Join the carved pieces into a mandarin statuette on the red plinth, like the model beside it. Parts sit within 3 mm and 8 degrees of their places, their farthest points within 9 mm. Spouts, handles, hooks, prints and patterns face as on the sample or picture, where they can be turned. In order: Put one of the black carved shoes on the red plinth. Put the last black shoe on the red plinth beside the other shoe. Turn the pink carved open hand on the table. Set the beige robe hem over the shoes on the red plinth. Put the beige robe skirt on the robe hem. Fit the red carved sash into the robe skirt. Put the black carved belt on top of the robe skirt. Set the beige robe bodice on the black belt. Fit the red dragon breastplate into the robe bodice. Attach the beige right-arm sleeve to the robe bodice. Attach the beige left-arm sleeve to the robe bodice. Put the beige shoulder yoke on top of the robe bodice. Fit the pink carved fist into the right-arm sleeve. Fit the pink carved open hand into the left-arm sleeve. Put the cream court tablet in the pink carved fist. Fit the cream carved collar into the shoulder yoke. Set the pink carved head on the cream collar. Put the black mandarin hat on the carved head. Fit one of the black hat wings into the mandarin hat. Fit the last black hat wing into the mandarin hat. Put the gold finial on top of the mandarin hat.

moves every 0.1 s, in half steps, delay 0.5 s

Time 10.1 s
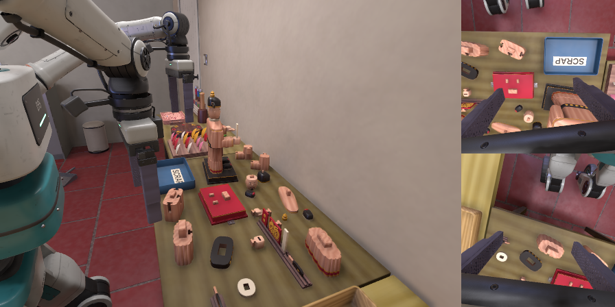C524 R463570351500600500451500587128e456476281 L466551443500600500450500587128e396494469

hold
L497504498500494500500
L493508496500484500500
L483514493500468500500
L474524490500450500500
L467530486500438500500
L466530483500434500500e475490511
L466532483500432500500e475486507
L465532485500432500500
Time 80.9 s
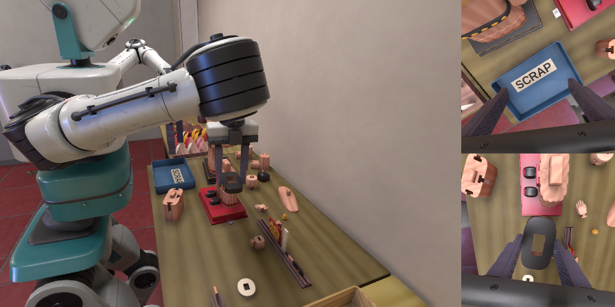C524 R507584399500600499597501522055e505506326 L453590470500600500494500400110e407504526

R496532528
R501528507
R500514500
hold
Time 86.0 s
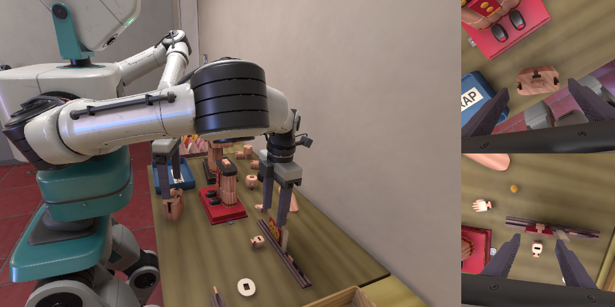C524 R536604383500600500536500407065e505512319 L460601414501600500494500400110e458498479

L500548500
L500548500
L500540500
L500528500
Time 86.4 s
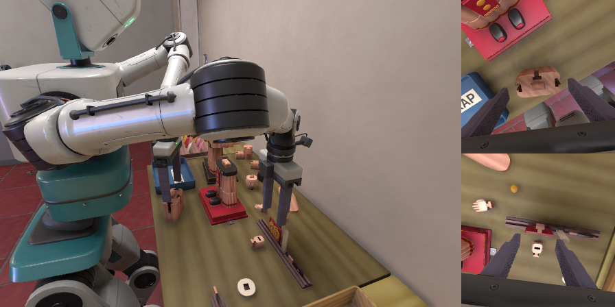C524 R536604383500600500536500407065e505512319 L460605414500600500493500400110e459499479

L500514500
L500504500
hold
hold
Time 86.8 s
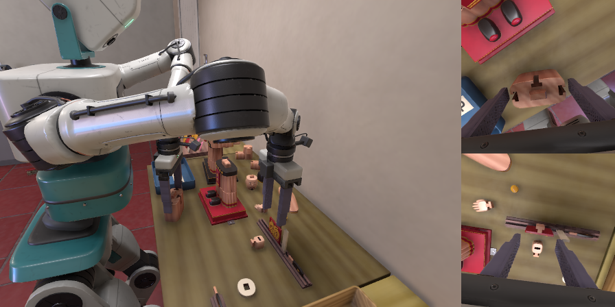C524 R536604383500600500536500407065e505512319 L460615414499600500493500400110e462504476

L500500500500500500460
L500500500500500500460
L500500500500500500460
hold
L500500500500500500460
L500500500500500500490
L500492500500500500490
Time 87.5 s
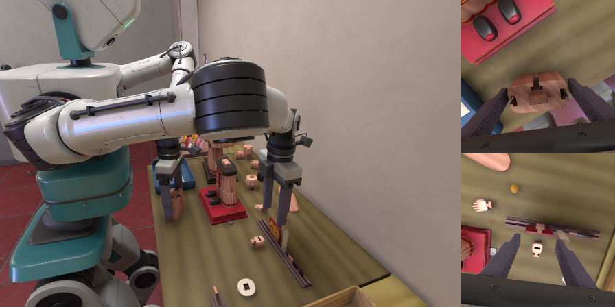C524 R536604383500600500536500407065e505512319 L460618414500600500493500400110e463507475

L500476500500504500490
L498460499500520500500
L497448498500544500500
L498446496500562500500
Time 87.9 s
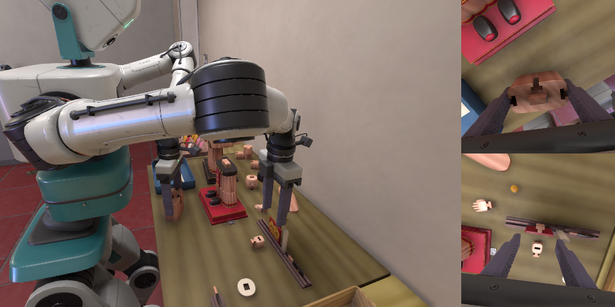C524 R536604383500600500536500407065e505512319 L460618414500600500493500400093e463507475

L498450496500570500500
L502454497500572500500
L504454498500574500500
L508454498500574500500e490488513
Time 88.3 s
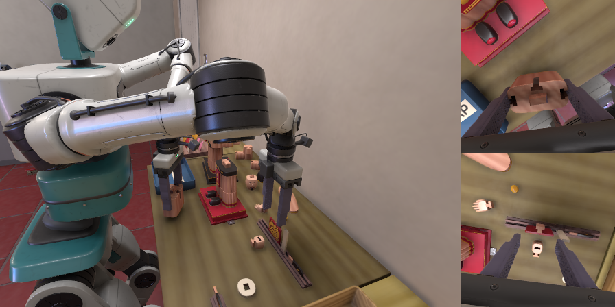C524 R536604383500600500536500407065e505512319 L460612414500600500482500402093e462504477

L512454500500572500500
L517454503500572500500
L522454506500574500500
L530454508500574500500
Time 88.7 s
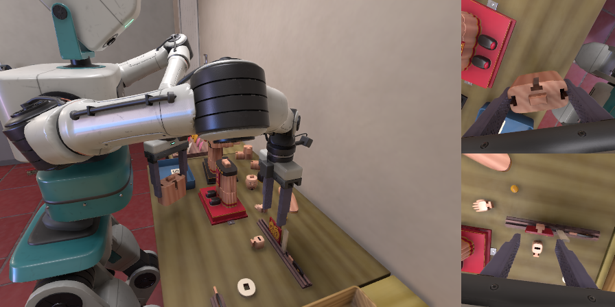C524 R536604383500600500536500407065e505512319 L460601413500600500435500424093e459500480

L535454511500572500500
L547454515500572500500
L560454520500574500500
L571454524502574501500
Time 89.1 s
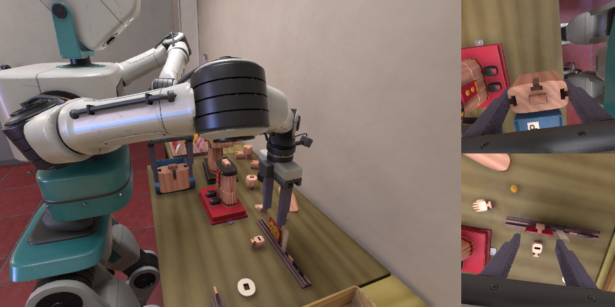C524 R536604383500600500536500407065e505512319 L463591413500600500405500470093e457499484

L579454527501572498500e501506503
L583454529501574498500e501504498
L583452529501574498500
L579466527501570498500
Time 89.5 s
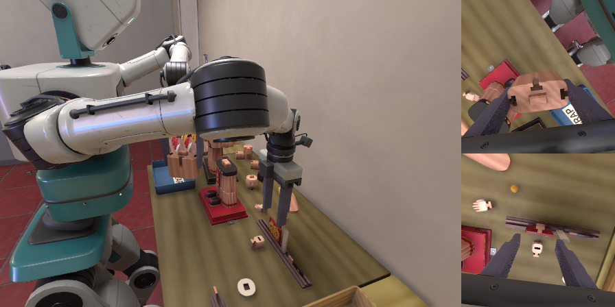C524 R536604383500600500536500407065e505512319 L472580416500600500403500524093e456501489

L571488524501564498500
L550512517501546498500
L526528508501522498500
L506528501501508498500
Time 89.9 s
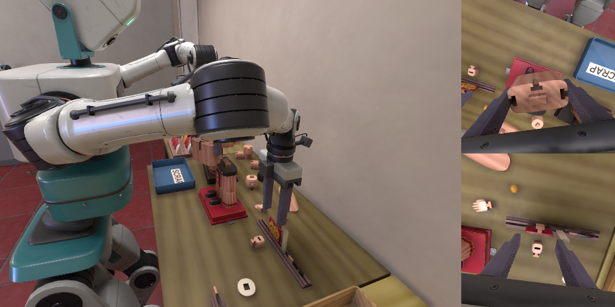C524 R536604383500600500536500407065e505512319 L489570422499600500430500572093e456503490

L500514500
hold
L500500500
hold
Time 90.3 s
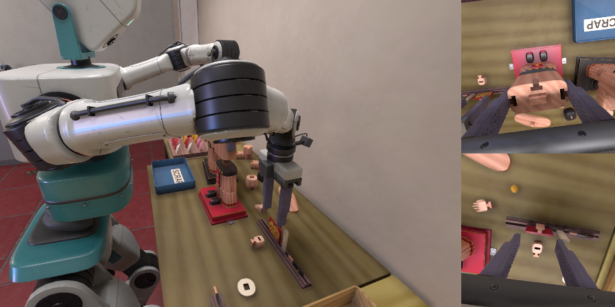C524 R536604383500600500536500407065e505512319 L502569427500600500463500593093e459507488

L500500500
L500504500
L499506502497500501500
L501508503
L502508501
L500508500
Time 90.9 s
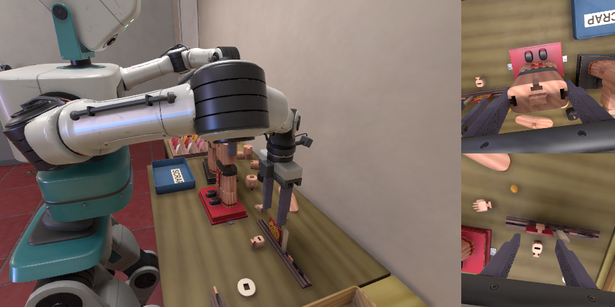C524 R536604383500600500536500407065e505512319 L502572427500600501465500594093e459509488

L500508500
L500510500
L500514500
L498520499
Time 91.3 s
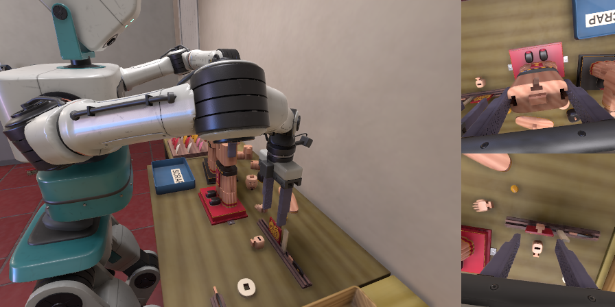C524 R536604383500600500536500407065e505512319 L503574427500600499465501594093e459510489

L498528499
L500532500
L500524500
L500506500
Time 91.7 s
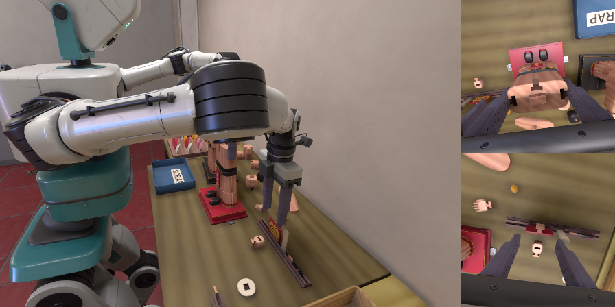C524 R536604383500600500536500407065e505512319 L503576427500600499465501594093e459511489

L497500501
hold
hold
hold
